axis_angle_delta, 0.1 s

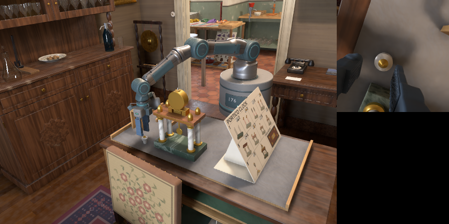R 735 -279 89, 0 1 -100, -99 -12 0, 46. Base. Camera 1615 543 796, -71 -54 -45, -58 82 -6

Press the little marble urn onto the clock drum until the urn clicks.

position: 0.0 0.0 -1.8
base: 0.0 0.0 0.0
